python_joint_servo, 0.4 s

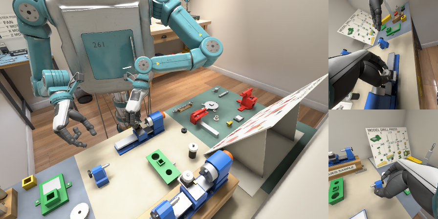R joints 2 20 -24 130 -1 -70 78, 439 -122 142, 32 56 -76, 87 -50 0, 20, tips 16 23 125, 15 72 125, 7 44 74. L joints 56 34 -94 127 15 -74 68, 340 39 80, 0 0 -100, -85 52 0, 15, tips 15 -34 123, 24 -64 125, 6 -64 124. Torso joints 365. Base. Camera 833 23 503, -77 21 -61, 29 96 -3
right.servo_j([0.040, 0.343, -0.418, 2.269, -0.023, -1.215, 1.355])
right.gripper.move(0.020)
right.move_thumb(0.016, 0.023, 0.125)
right.move_index(0.015, 0.072, 0.125)
right.move_middle(0.007, 0.044, 0.074)
left.servo_j([0.978, 0.594, -1.636, 2.215, 0.260, -1.285, 1.182])
left.gripper.move(0.015)
left.move_thumb(0.015, -0.034, 0.123)
left.move_index(0.024, -0.064, 0.125)
left.move_middle(0.006, -0.064, 0.124)
torso.move(0.365)
base.move(0.000, 0.000, 0.000)

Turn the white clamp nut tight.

right.servo_j([0.040, 0.343, -0.417, 2.274, -0.022, -1.219, 1.354])
right.move_middle(0.006, 0.044, 0.073)
left.servo_j([1.167, 0.677, -1.756, 2.154, 0.537, -0.874, 0.745])
left.gripper.move(0.000)
left.move_thumb(0.018, -0.050, 0.118)
left.move_index(0.022, -0.053, 0.122)
left.move_middle(0.005, -0.057, 0.122)
torso.move(0.364)
